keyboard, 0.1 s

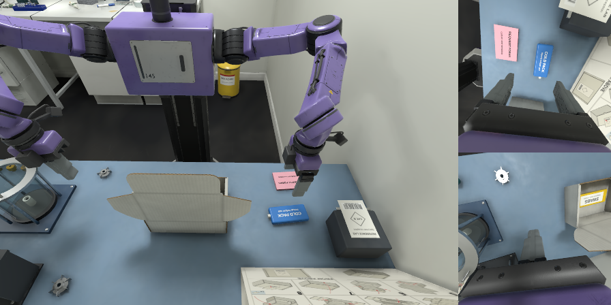R -405 463 352, 22 98 0, 98 -22 0, 0. L 186 492 362, -1 100 0, 6 0 -100, 82. Base. Camera 655, 1 73 68, 100 -2 0

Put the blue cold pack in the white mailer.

L> d2 f21 s4 q1
